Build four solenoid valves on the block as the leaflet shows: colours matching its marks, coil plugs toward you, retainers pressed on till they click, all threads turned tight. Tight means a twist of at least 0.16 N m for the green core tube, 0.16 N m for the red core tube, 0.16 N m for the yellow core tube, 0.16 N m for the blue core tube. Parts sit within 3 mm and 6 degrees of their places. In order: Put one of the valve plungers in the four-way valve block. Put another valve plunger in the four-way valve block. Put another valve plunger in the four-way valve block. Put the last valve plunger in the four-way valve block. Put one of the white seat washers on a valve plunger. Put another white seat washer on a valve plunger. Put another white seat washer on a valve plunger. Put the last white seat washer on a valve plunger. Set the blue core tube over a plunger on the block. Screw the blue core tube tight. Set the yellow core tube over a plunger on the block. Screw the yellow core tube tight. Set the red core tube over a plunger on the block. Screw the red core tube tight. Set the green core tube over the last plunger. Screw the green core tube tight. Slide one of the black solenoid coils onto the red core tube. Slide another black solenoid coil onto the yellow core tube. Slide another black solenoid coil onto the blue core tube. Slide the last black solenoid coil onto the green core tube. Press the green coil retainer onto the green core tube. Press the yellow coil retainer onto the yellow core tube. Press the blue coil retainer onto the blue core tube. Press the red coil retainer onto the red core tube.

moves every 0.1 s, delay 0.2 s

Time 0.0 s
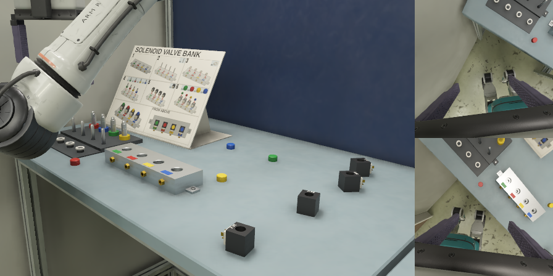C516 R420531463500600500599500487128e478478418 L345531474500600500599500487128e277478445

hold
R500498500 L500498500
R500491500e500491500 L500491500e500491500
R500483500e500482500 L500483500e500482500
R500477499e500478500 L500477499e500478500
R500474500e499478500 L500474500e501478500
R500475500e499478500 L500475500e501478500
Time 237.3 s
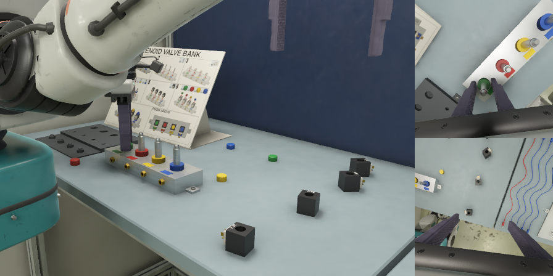C516 R539509395500600500580500440128e519476331 L447576495500600500531500405039e374498507

L500500500500445500500
L500500500500445500500
L500500500500445500500e499495499
L500500500500445499500
L500500500500445499500e501492498
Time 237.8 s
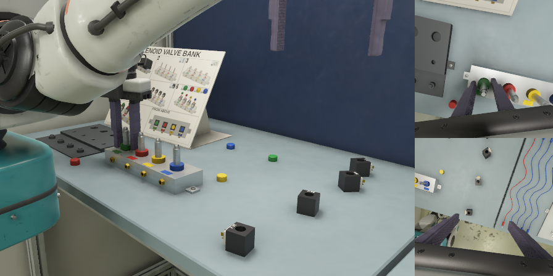C516 R539509395500600500580500440128e519476331 L447577495500600500598500478039e375496507

L500500500500445500500
L500500500500445500500
L500500500500445499500e499495499
L500500500500448499500
L500500500500468500500
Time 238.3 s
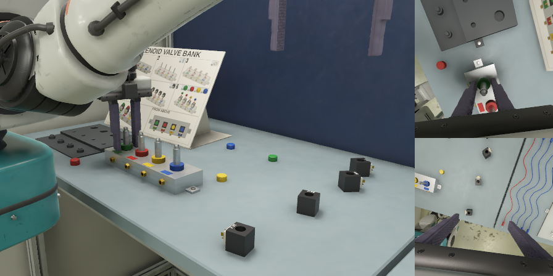C516 R539509395500600500580500440128e519476331 L447577495500600500568500573039e375493506

L500500500500489500500
hold
L500500500500500500461
hold
hold
hold
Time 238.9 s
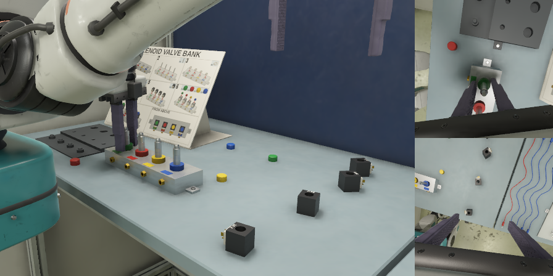C516 R539509395500600500580500440128e519476331 L447577495500600500544500590039e375492506

hold
hold
L500500500500504500500
L500500500500523500500e500500500
L500500500500543500500
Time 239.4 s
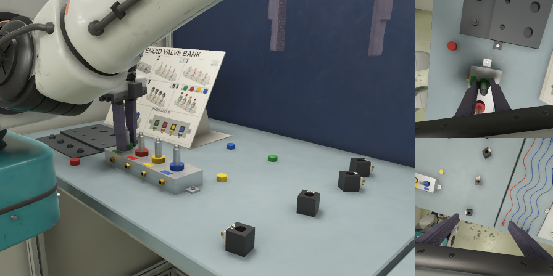C516 R539509395500600500580500440128e519476331 L447577495500600500546500589031e375492506

L500500500500552500500
L500500500500553500500e499504501
L500500500500554500500
L500500500500554500500
L500500500500554500500
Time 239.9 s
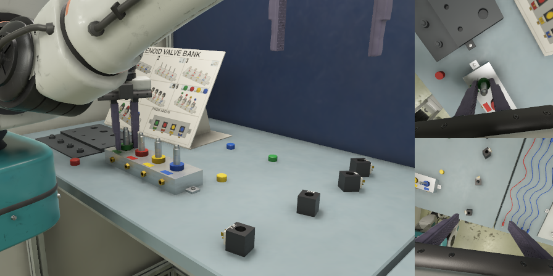C516 R539509395500600500580500440128e519476331 L447577495500600500599500517031e374494506

L500500500500554501500e500504501
L500500500500554501500
L500500500500554500500
L500500500500554500500e501502500
L500500500500553500500
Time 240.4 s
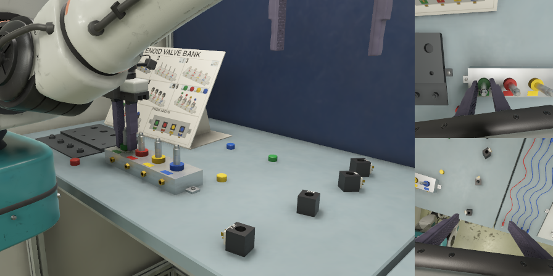C516 R539509395500600500580500440128e519476331 L447577495500600500566500425031e374498507

L500500500500553500500
L500500500500554500500
L500500500500554500500e502502500
L500500500500554500500
L500500500500554500500
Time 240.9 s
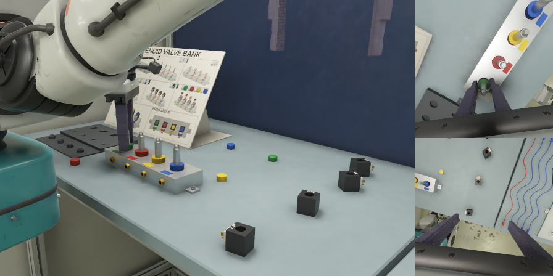C516 R539509395500600500580500440128e519476331 L447577495500600500472500404031e374500507

L500500500500554500500e501502500
L500500500500554500500
L500500500500554500500
L500500500500554500500
L500500500500554500500e501501500
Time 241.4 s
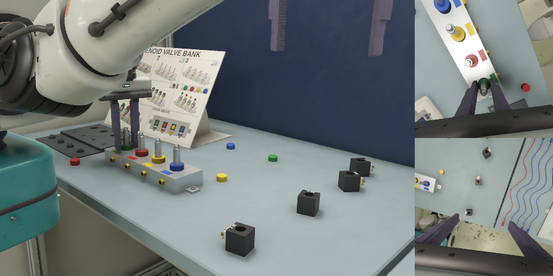C516 R539509395500600500580500440128e519476331 L447577495500600500404500473031e374502508

L500500500500554500500
L500500500500554500500
L500500500500554500500e501502500
L500500500500554500500
L500500500500554500500
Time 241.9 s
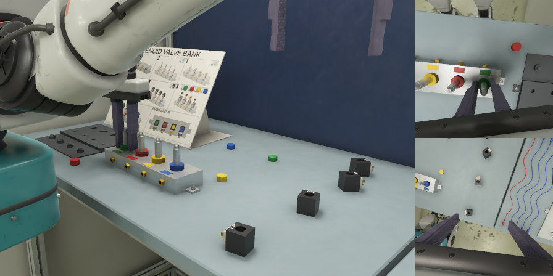C516 R539509395500600500580500440128e519476331 L447577495500600500427500568031e374503508

L500500500500551500500e500500500
L500500500500532500500
L500500500500512500500
hold
hold
